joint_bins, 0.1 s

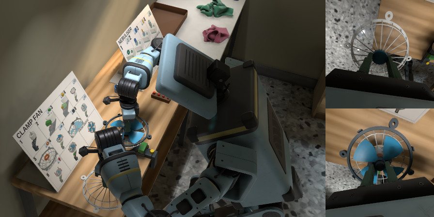R joints 133 15 -89 97 99 -93 62, 477 -12 142, 1 0 -100, 35 -94 0, 31. L joints 130 60 -76 112 -79 107 44, 465 308 196, 0 0 -100, -17 -99 0, 39. Torso joints 305. Base. Camera 229 1087 1303, 7 -73 -68, -98 -17 8

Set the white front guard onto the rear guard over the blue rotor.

127 127 130 128 127 126 89 71 129 128 128 128 128 128 128 0 127 128 128 128
